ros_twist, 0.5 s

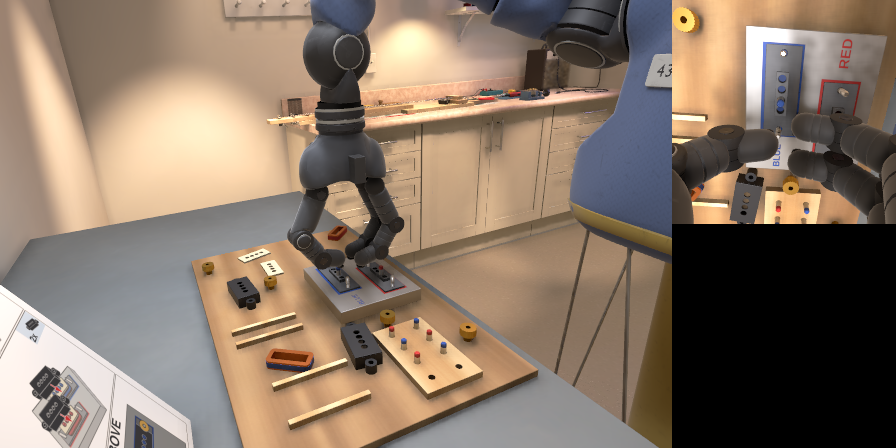R 572 -152 66, 1 0 -100, -100 -7 -1, 8, tips 0 -16 159, 15 15 160, -15 14 160. Camera 749 333 319, -30 -89 -36, -94 34 -6

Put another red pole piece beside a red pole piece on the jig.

twist: {linear: {x: -0.036, y: 0.143, z: 0.006}, angular: {x: -0.01, y: 0.00, z: -1.30}}
gripper: {position: 0.007}
thumb: {thumb_x: 0.000, thumb_y: 0.000, thumb_z: 0.000}
index: {index_x: 0.000, index_y: 0.000, index_z: 0.000}
middle: {middle_x: 0.000, middle_y: 0.000, middle_z: 0.000}
